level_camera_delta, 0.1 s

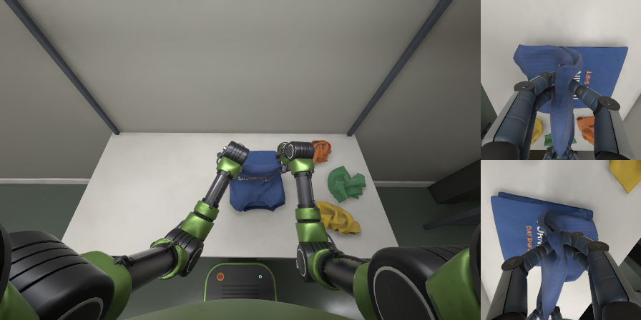R 190 789 464, 0 100 0, 29 0 -96, 6, tips 0 -16 144, 12 6 147, -12 7 146. L -11 789 459, 0 100 0, 6 0 100, 4, tips 0 17 145, 12 -4 147, -12 -3 146. Base. Head 0 57. Camera 1795, 0 84 54, 100 0 0

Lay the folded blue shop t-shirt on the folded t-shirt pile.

R500500500500500500494t500527486i500477487m500480490 L500500500500500500496t500471485i500523487m500522488 B525498499
